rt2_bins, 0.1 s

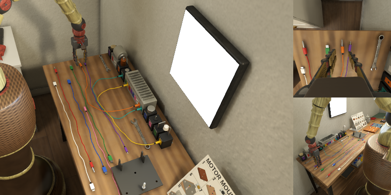R 542 344 56, 0 0 -100, 100 6 0, 44. Base. Camera 199 -1050 1290, 37 57 -73, 90 -42 12

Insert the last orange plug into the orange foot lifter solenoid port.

0 128 128 125 128 128 129 216 128 128 128
